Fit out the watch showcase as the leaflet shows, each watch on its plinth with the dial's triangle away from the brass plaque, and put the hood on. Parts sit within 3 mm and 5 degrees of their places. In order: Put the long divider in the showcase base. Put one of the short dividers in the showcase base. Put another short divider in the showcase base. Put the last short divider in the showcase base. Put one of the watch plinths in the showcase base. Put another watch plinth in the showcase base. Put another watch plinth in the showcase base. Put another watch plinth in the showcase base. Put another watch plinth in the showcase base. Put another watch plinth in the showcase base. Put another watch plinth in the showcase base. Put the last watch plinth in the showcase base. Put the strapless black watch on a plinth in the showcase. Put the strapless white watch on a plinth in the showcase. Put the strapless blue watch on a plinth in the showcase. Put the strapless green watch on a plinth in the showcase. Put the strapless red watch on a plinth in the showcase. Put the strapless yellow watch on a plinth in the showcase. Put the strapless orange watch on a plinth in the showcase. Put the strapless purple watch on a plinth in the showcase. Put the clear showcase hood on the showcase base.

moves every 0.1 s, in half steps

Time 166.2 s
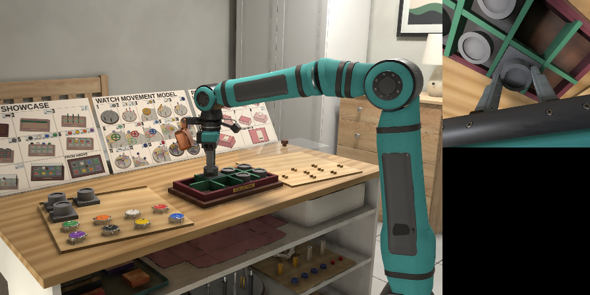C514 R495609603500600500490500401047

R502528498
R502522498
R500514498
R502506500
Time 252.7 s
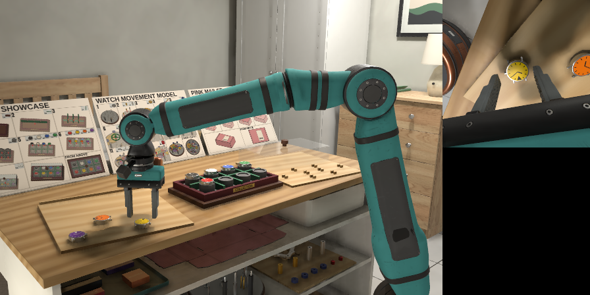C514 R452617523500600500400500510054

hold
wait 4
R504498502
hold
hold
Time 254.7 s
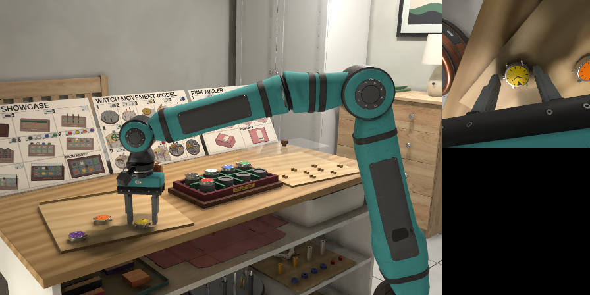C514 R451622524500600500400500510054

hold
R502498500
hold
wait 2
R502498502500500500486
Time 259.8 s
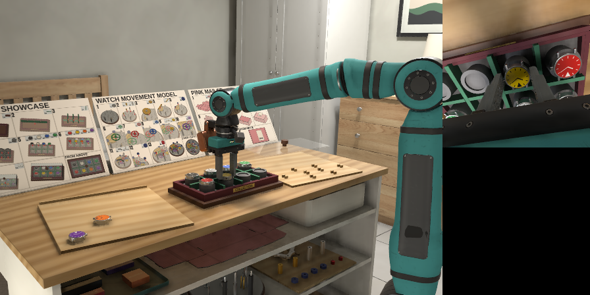C514 R507611589500600500422500437043

hold
hold
hold
R501500498500500500515
R501500498500500500511
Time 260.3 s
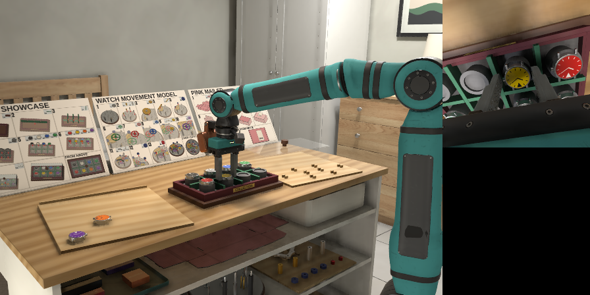C514 R507611589500600500422500437048

hold
hold
R503492500
R503482500
R501470498500498500500
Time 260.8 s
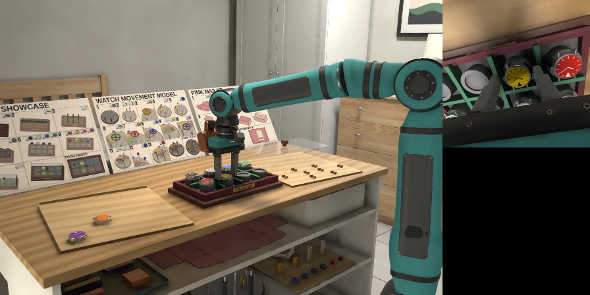C514 R507610589500600500423500437054

R497462497
R483466486500492500500
R462478471500484500500
R433488449500470500500
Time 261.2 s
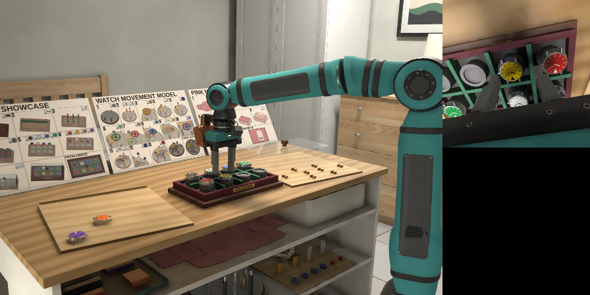C514 R504606588500600500425500434054

R403496428500458500500
R381498414500450500500
R369498406500444503500
R365498401500442503500
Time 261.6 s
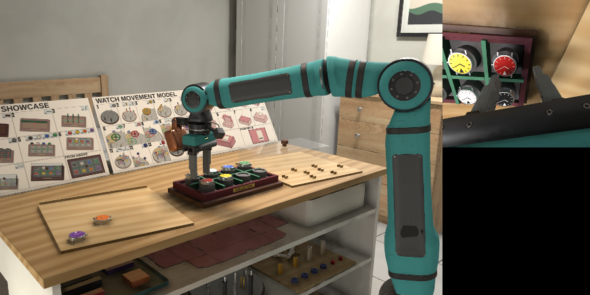C514 R487605576501600501444501417054

R364498399499442503500
R363498398498442501500
R361498398498442501500
R362500399498440501500
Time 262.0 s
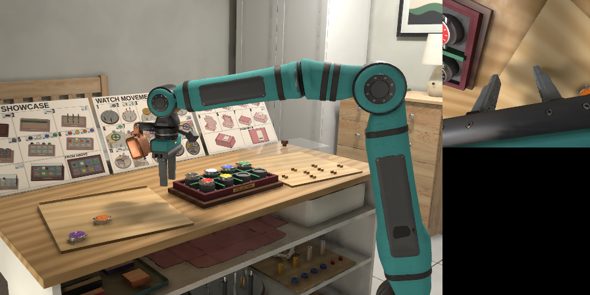C514 R462605557500600501478501402054

R361500399499440502500
R362506399498440502500
R362520400500442502500
R371536407500446500500
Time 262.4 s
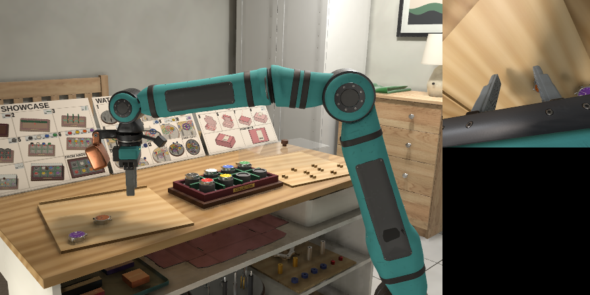C514 R439607541500600501512501401054

R386554417500452500500
R412554438498462502500
R444544459498474502500
R473524480
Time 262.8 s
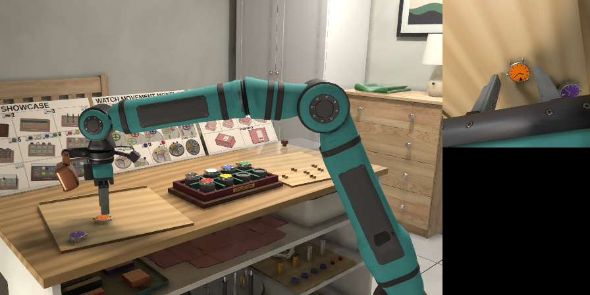C514 R425616531500600501532500405054

hold
R499502497
hold
hold
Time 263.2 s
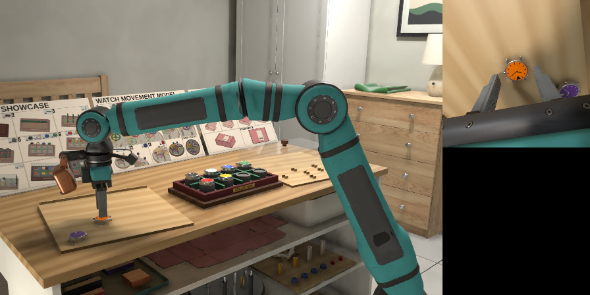C514 R424617530500600500533500406054

hold
hold
hold
hold
R503496503
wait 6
R502502501
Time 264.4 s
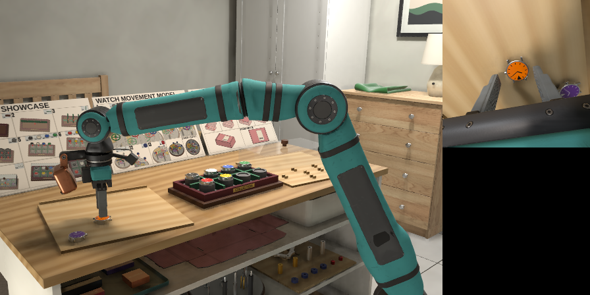C514 R424617530500600500533500406054

R502508501
R502520501
R502526501
R502524501
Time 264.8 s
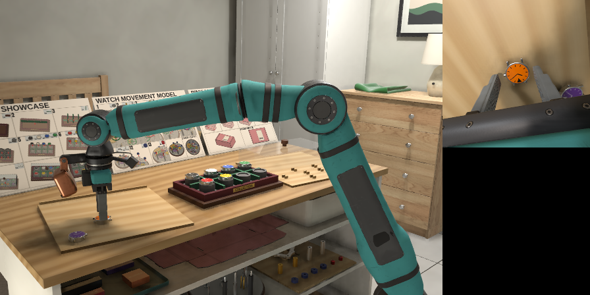C514 R424620530500600500533500406054

R502516501
R504508501
hold
hold
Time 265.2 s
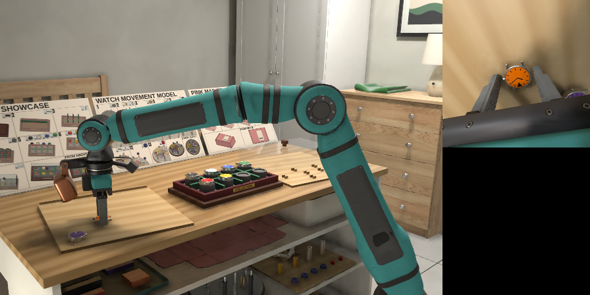C514 R424622530500600500533500406054

hold
R502496501500500500486
hold
hold
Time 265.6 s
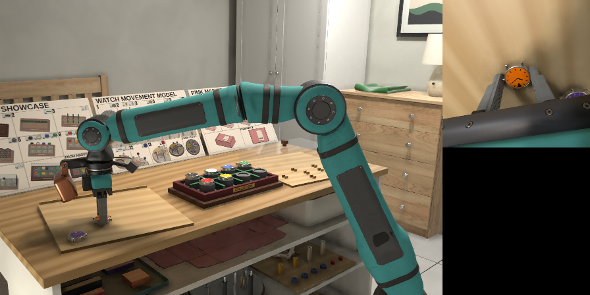C514 R424622530500600500533500406043

R502498501
R502496501
R502486501
R504470501
R506438502
R513412506500502500500
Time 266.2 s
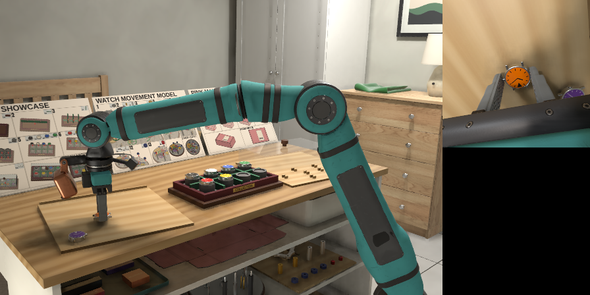C514 R424619530500600500533500406043

R531404521500510500500
R556416541500520500500
R589442563500532500500
R613468582500540500500
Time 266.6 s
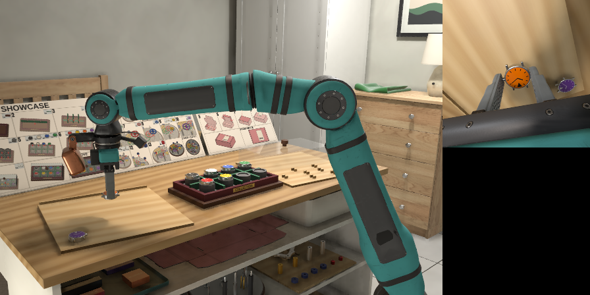C514 R431605536500600500524500403043

R631486595500546500500
R638494599500548500500
R641496602500550500500
R641498601500550500500
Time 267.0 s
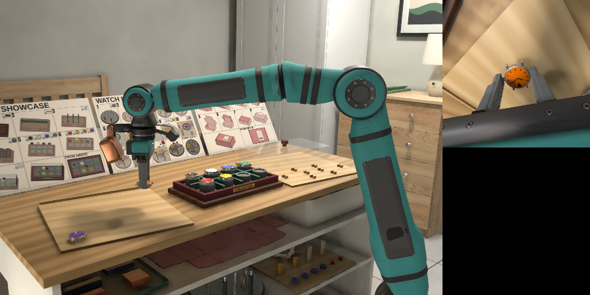C514 R452604551499600500498500400043

R642498601502550500500
R642498601502550500500
R643496602502550500500
R643496601500552498500
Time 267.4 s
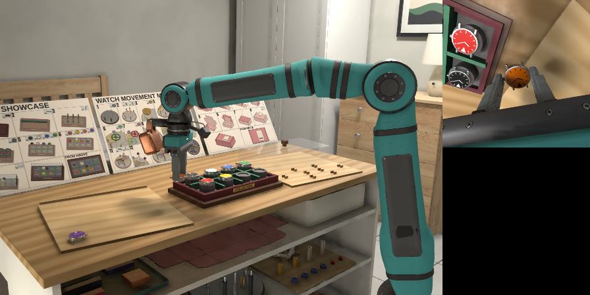C514 R475604568499600500470500405043

R643498602499552498500
R642498603501550497500
R641498602502550499500
R640498601502550499500
